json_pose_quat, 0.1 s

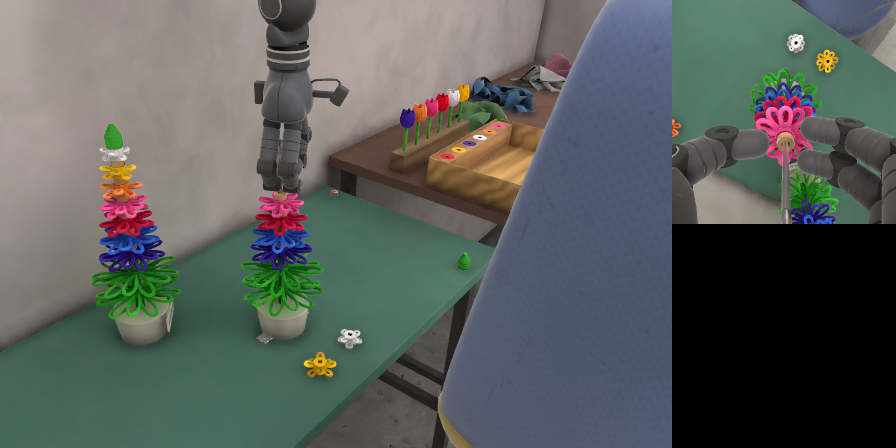R 562 78 283, 0 -1 -100, -64 77 0, 23, tips 0 -24 159, 15 22 160, -15 22 160. Camera -119 553 674, 67 -56 -49, -63 -78 3
{"arm": {"position": [0.562, 0.078, 0.283], "rotation": [0.003, 0.340, -0.940, 0.003], "gripper": 0.023, "thumb": [0.000, -0.024, 0.159], "index": [0.015, 0.022, 0.160], "middle": [-0.015, 0.022, 0.160]}}

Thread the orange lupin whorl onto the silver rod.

{"arm": {"position": [0.545, 0.040, 0.286], "rotation": [0.005, 0.340, -0.940, 0.003], "thumb": [0.000, -0.023, 0.159]}}
